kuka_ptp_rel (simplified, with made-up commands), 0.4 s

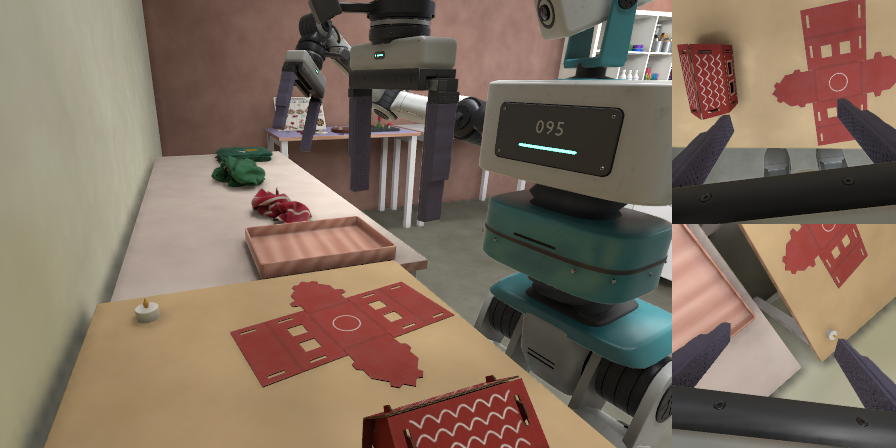R joints 15 94 19 101 -68 98 -111, 400 -433 281, 36 28 -89, 68 57 46, 128. L joints 123 11 -100 72 122 -97 60, 473 31 269, 0 0 -100, 0 -100 0, 128. Torso joints 339. Base. Camera 757 412 394, -46 -83 -33, -88 48 1

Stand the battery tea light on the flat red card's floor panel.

R: PTP_REL {A1 14.16, A2 -17.34, A3 -12.60, A4 -15.02, A5 -14.40, A6 -3.94, A7 20.82}
L: PTP_REL {A1 0.12, A2 -0.09, A3 0.06, A4 -0.30, A5 0.09, A6 -0.23, A7 -0.13}
SET_torso({t1 -1.8})
